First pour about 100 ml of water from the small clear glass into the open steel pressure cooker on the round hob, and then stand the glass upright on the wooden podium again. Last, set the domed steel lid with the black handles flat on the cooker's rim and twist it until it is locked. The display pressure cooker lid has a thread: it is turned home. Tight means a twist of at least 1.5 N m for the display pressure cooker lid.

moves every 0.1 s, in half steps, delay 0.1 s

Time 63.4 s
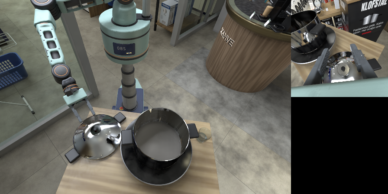C554 R445652326555540427420500440053e381590452

hold
hold
R500500500
R500508500
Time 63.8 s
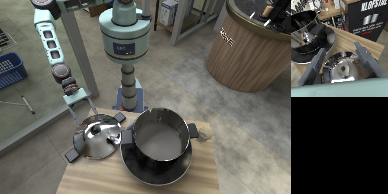C554 R445652326555540427420500440069e381590452

R502522501
R503546502
R505568504
R505590504
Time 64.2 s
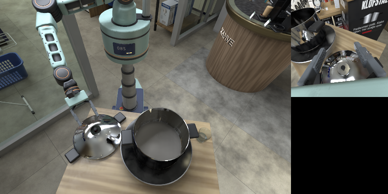C554 R445657327555540427420500440069e382593452

R505604504
R505606504
R505598504
R503576502
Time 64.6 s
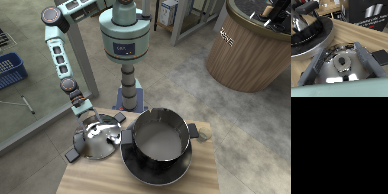C554 R446676327555540427420500439069e385608452

R502558501
R500536500
R499524502
hold
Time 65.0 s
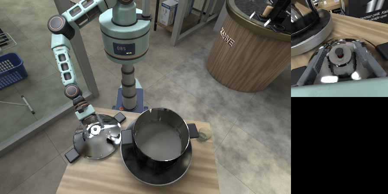C554 R447686327555540427420500440069e389619452

hold
R500500500
hold
hold
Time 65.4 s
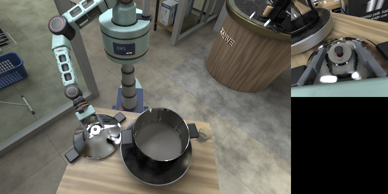C554 R446687327555540427420500440069e389620452

hold
hold
hold
R500502500
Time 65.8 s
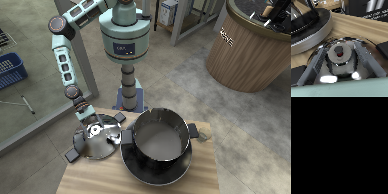C554 R446687327555540427420500440069e389620452

hold
R500506500
hold
R500500500
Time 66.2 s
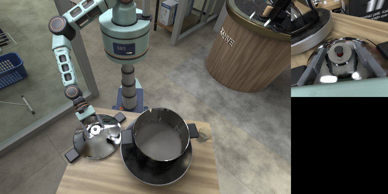C554 R447687327555540427420500440069e389620452

hold
hold
hold
hold
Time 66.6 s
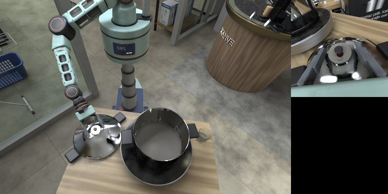C554 R446687327555540427420500440069e389620452

hold
hold
hold
R500498500502500501460
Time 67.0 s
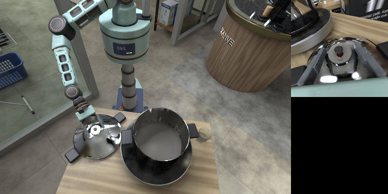C554 R446687327555540427420500440069e389620452

R500498500502500501460
R500498500500500500460
hold
hold
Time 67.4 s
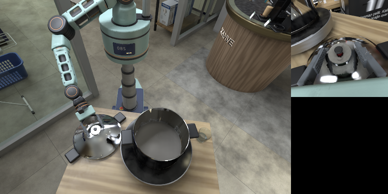C554 R446687327555541427420500440068e389619452

R500498500500500500460
R500498500500500500490
R500498500500500500490
R500498500500500500490
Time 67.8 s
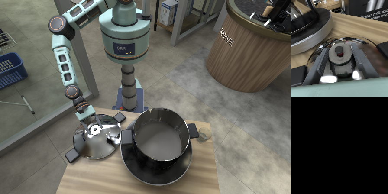C554 R447687327555541427420500440053e389620452

hold
hold
hold
hold
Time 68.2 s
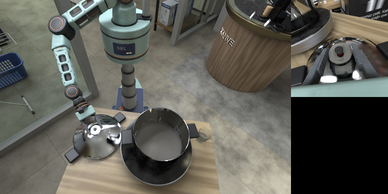C554 R447687327555541427420500440053e389620452

hold
hold
R500496500
R500492500
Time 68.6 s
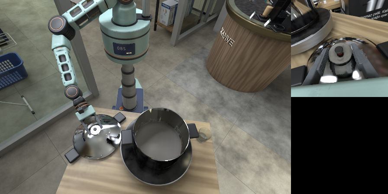C554 R447687327555541427420500440053e389619452

R500488500
R502482501
R500480503
R500482503
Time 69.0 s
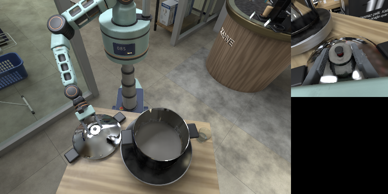C554 R447686327555541427420500440053e389618451

R498484503
hold
R500492503
hold
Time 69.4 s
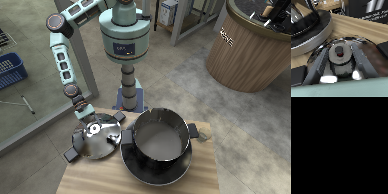C554 R446684327555541427420500440053e388616452

hold
hold
hold
R500494503
